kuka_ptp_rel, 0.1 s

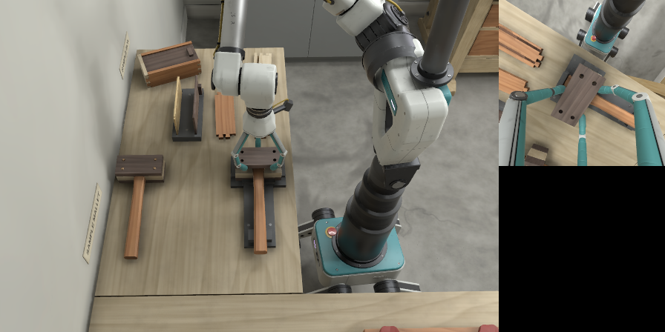R joints 133 23 -126 120 -65 60 173, 368 -19 86, 0 -1 -100, 8 100 -1, 72, tips 0 -44 199, 35 22 199, -35 22 199. Torso joints 305. Camera 460 707 1125, -5 -56 -83, -99 10 -1

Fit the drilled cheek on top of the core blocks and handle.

PTP_REL {A1 0.42, A2 -0.41, A3 -0.64, A4 0.10, A5 0.04, A6 -0.70, A7 0.01}
GRIP(57.1)
